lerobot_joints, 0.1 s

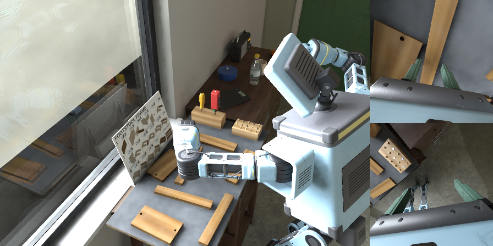R joints 124 60 -86 112 105 -104 54, 418 -303 1138, -1 0 -100, 0 -100 0, 110. L joints 100 47 -96 88 84 -78 -20, 529 292 899, 0 0 -100, -89 -46 0, 50. Torso joints 471. Base. Camera -410 1015 2078, 62 -47 -62, -62 -78 -4
{"right_j1.pos": 124.2, "right_j2.pos": 60.2, "right_j3.pos": -85.9, "right_j4.pos": 112.4, "right_j5.pos": 105.0, "right_j6.pos": -103.9, "right_j7.pos": 54.3, "right_grip.pos": 100, "left_j1.pos": 99.9, "left_j2.pos": 46.6, "left_j3.pos": -95.8, "left_j4.pos": 88.4, "left_j5.pos": 84.4, "left_j6.pos": -78.2, "left_j7.pos": -19.8, "left_grip.pos": 46, "t1.pos": 470.9, "forward.pos": 0.0, "left.pos": 0.0, "turn_left.pos": 0.0}

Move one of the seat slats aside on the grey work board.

{"right_j1.pos": 124.3, "right_j2.pos": 60.2, "right_j3.pos": -85.9, "right_j4.pos": 112.4, "right_j5.pos": 105.0, "right_j6.pos": -103.9, "right_j7.pos": 54.3, "right_grip.pos": 100, "left_j1.pos": 98.8, "left_j2.pos": 46.8, "left_j3.pos": -95.9, "left_j4.pos": 88.3, "left_j5.pos": 83.7, "left_j6.pos": -77.2, "left_j7.pos": -19.9, "left_grip.pos": 46, "t1.pos": 470.8, "forward.pos": 0.0, "left.pos": -0.1, "turn_left.pos": 0.0}
